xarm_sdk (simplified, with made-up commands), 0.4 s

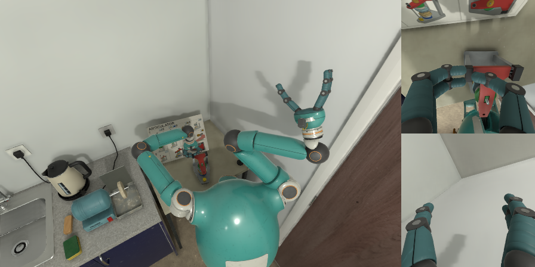R 128 -207 1682, 63 14 77, -56 -61 56, 126, tips 0 -75 146, 12 74 147, -12 74 147. L 464 154 970, 1 -5 -100, 2 -100 5, 8, tips 0 14 130, 12 -11 130, -12 -11 130. Base. Camera -383 168 2045, 69 -6 -72, -14 -99 -5
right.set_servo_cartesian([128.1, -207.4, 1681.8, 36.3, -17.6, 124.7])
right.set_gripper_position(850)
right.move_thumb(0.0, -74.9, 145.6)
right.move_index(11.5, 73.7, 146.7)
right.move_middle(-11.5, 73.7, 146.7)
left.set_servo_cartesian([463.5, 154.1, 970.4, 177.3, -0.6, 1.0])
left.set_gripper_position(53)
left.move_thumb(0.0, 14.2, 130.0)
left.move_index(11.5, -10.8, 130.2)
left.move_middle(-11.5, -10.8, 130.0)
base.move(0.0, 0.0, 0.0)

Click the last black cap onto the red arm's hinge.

right.set_servo_cartesian([129.2, -207.2, 1681.6, 36.4, -17.6, 124.7])
right.move_index(11.5, 73.6, 146.8)
right.move_middle(-11.5, 73.6, 146.8)
left.set_servo_cartesian([463.1, 154.3, 954.8, 177.4, -0.5, 1.0])
left.set_gripper_position(0)
left.move_thumb(0.0, -5.7, 115.1)
left.move_index(11.5, 5.3, 121.3)
left.move_middle(-11.5, 5.3, 121.1)
